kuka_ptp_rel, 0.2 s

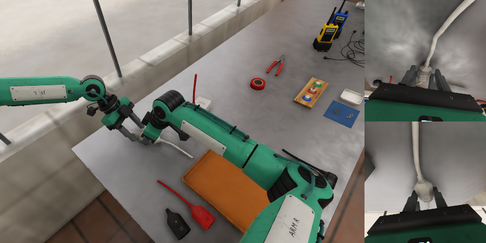R joints 59 32 -70 100 74 -69 -18, 587 -34 19, 8 47 -88, -98 19 1, 41. L joints 83 29 -101 90 -72 52 131, 594 9 29, -10 -52 -85, 98 -19 0, 51. Torso joints 634. Camera 162 -254 622, 64 14 -76, 16 -99 -4

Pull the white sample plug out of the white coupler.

R: GRIP(31.4)
L: PTP_REL {A1 -0.96, A2 -0.27, A3 0.05, A4 -0.68, A5 -0.04, A6 -0.50, A7 -1.15}
